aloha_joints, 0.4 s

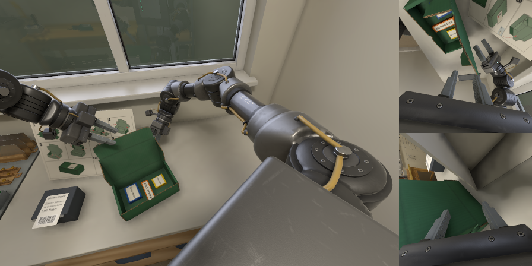R joints 82 32 -110 55 -47 54 -85, 607 -230 896, -14 74 -66, 46 -54 -71, 69. L joints 96 0 -90 60 -65 33 24, 570 -107 1083, -21 -58 -79, 73 -63 27, 33. Torso joints 771. Base. Camera 109 -56 1469, 51 -49 -71, -69 -72 0
[1.683, -0.003, -1.569, 1.043, -1.132, 0.577, 0.413, 0.30, 1.423, 0.564, -1.918, 0.958, -0.820, 0.945, -1.486, 0.63, 0.771, 0.000, 0.000, 0.000]

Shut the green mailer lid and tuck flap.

[1.598, 0.004, -1.430, 1.023, -1.157, 0.461, 0.762, 0.30, 1.201, 0.362, -1.903, 0.478, -0.706, 1.510, -1.204, 0.91, 0.771, 0.000, 0.000, 0.000]
